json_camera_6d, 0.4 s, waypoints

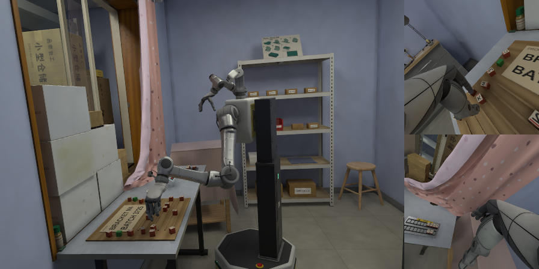R 41 -199 2146, 7 99 14, -90 0 43, 104, tips 9 -10 133, 25 112 135, 7 113 135, -11 113 131. L -216 369 1208, 7 99 15, 37 -17 91, 16, tips 15 -28 134, 16 -74 135, 7 -47 80, -11 -43 71. Base. Camera 598, -7 -99 -14
{"right": {"position": [0.041, -0.199, 2.146], "rotation": [-0.422, 0.160, -0.892, -0.904, 0.003, 0.428], "gripper": 0.104, "thumb": [0.009, -0.010, 0.133], "index": [0.025, 0.112, 0.135], "middle": [0.007, 0.113, 0.135], "ring": [-0.011, 0.113, 0.131]}, "left": {"position": [-0.216, 0.369, 1.208], "rotation": [-0.926, 0.010, 0.378, 0.371, -0.168, 0.913], "gripper": 0.016, "thumb": [0.015, -0.028, 0.134], "index": [0.016, -0.074, 0.135], "middle": [0.007, -0.047, 0.080], "ring": [-0.011, -0.043, 0.071]}, "base": [0.000, 0.000, 0.000]}

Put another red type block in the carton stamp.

{"right": {"position": [0.041, -0.199, 2.146], "rotation": [-0.422, 0.159, -0.892, -0.904, 0.003, 0.428], "gripper": 0.104, "thumb": [0.009, -0.010, 0.133], "index": [0.025, 0.112, 0.135], "middle": [0.007, 0.113, 0.135], "ring": [-0.011, 0.113, 0.131]}, "left": {"position": [-0.216, 0.384, 1.198], "rotation": [-0.932, 0.013, 0.362, 0.355, -0.162, 0.921], "gripper": 0.016, "thumb": [0.015, -0.028, 0.134], "index": [0.016, -0.073, 0.135], "middle": [0.007, -0.047, 0.080], "ring": [-0.011, -0.043, 0.071]}, "base": [0.000, 0.000, 0.000]}
